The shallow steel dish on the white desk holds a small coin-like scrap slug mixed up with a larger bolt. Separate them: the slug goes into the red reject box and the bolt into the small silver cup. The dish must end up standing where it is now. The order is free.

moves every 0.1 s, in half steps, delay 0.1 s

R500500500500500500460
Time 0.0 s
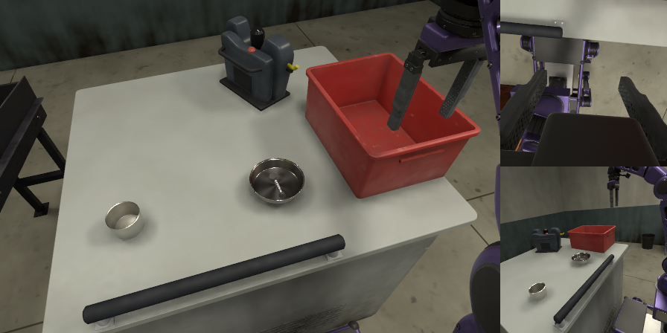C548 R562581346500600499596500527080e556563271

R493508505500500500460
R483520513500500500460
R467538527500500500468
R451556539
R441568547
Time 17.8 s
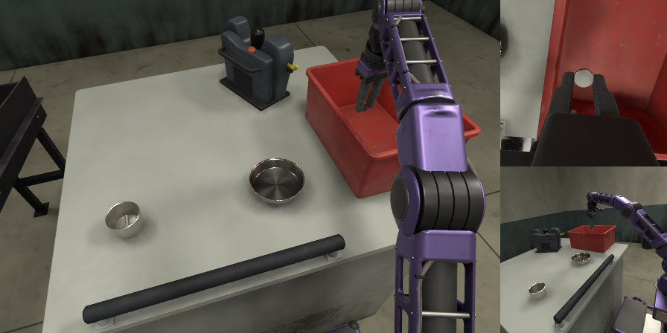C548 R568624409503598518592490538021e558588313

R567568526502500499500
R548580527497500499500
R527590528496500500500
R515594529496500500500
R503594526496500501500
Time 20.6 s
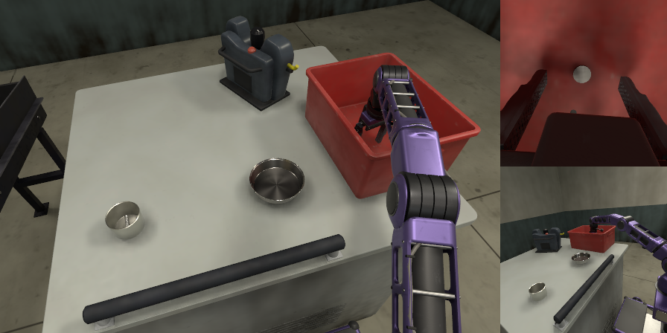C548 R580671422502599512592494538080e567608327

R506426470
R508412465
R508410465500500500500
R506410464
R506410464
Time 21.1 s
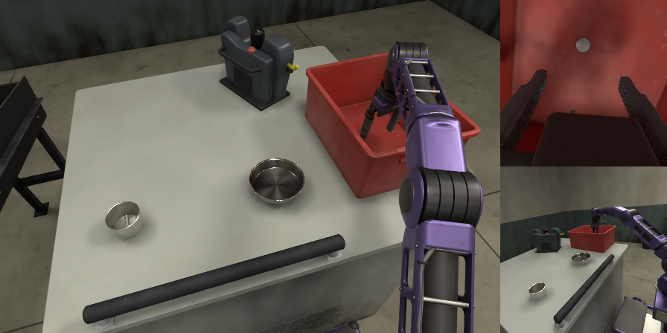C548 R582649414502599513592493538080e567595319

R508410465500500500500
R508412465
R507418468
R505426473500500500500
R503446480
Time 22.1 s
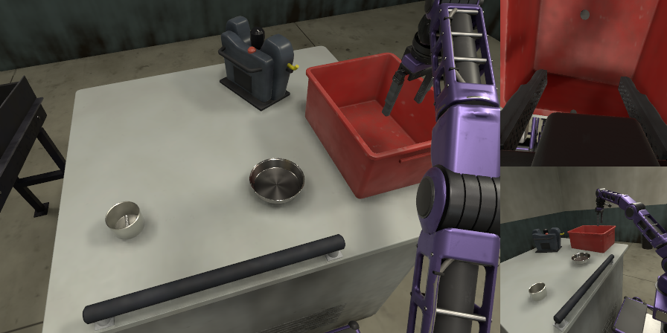C548 R585619402502599513592493538080e568589314

hold
hold
hold
hold
hold
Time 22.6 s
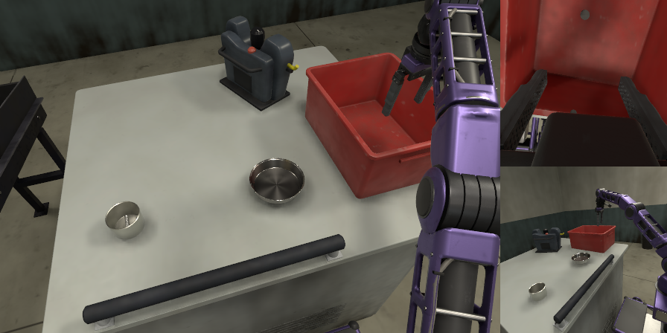C548 R585619402502599513592493538080e568589314

hold
hold
hold
hold
hold
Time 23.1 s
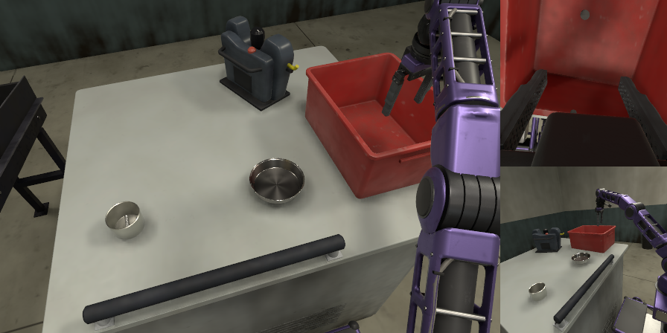C548 R585619402502599513592493538080e568589314

done
